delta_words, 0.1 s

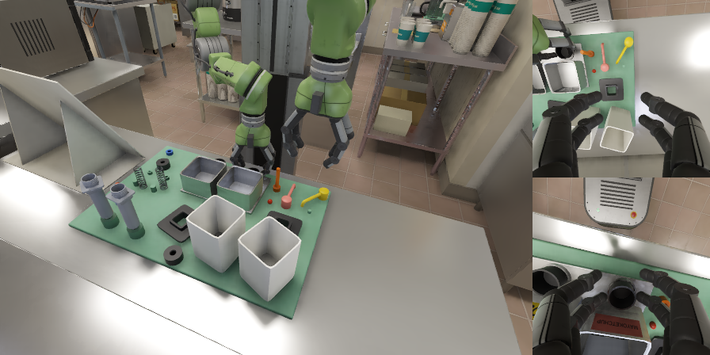R -20 488 622, 1 100 -1, 99 -1 -12, 52, tips 18 -34 147, 18 34 147, -18 30 145, -18 -29 145. L 106 300 442, 0 100 0, 89 0 -45, 53, tips 18 35 147, 18 -35 146, -18 -35 146, -18 35 146. Base. Camera 1353, 3 64 77, 100 -4 0

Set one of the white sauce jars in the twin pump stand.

R right 0 open 1t500500500m500504501r500496501 L right 0 close 1t500500500i500500500m500500500r500500500 B500500500
